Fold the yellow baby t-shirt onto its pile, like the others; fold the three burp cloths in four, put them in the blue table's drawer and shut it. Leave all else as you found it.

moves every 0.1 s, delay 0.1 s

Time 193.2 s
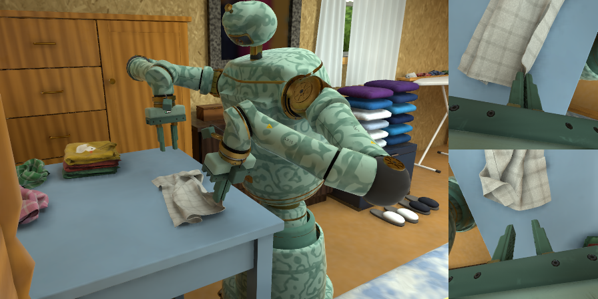C517 R455575493505600492412500452027e422518563 L495587435474593527582506557003e572560395

R495504491 L509476506505501499500
R495504491500499501500 L509477505504501499500
R494505492501499501500 L509477505503502499500
R494505492501499500500 L508477505503502499524
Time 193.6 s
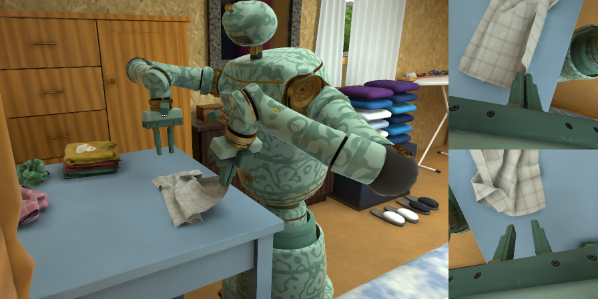C517 R453577489504600492413499451027e422519560 L499577437476591533583502555003e574554394

R495505494501499500500 L506478503501501498500
R497503495 L503482500499501498500
R497503495 L501485497496502497500
R497504494 L498489495495503497500
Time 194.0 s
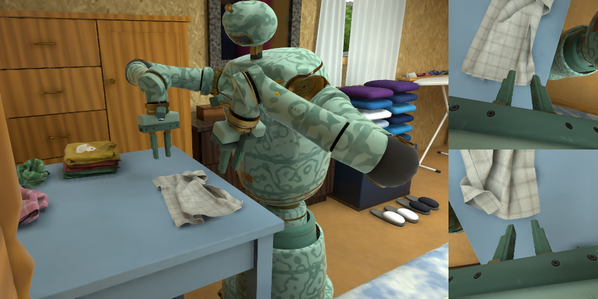C517 R451579486504600493413500450027e422521557 L501568438479592533585500553027e571548392

R497504494 L489493491494504496500
R498503495500500501500 L481497486493505496500
R498502496 L476500483493505497500
R499502497 L475501483493504497500
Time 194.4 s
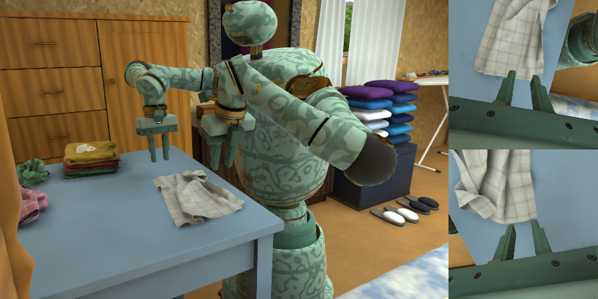C517 R450580484503600493413500450027e423522555 L494567432486596526588500548027e559548390

R500502497501500500500 L476502485494504497500
R500502498 L479503487494504498500
R500502498 L482508488494504498500e482497501
R499502498500500501500 L483513489494503498500e485498501
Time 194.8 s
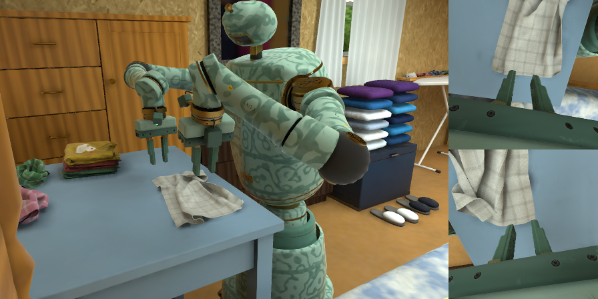C517 R449581483503600494413500450027e423523553 L485568426492598518591499543027e549547391

R499502498 L483518490495503498500e487501502
R500502499 L484520491495503499500
R501501499501500500500 L486522492495503499500
R500501499 L488521494495503499500
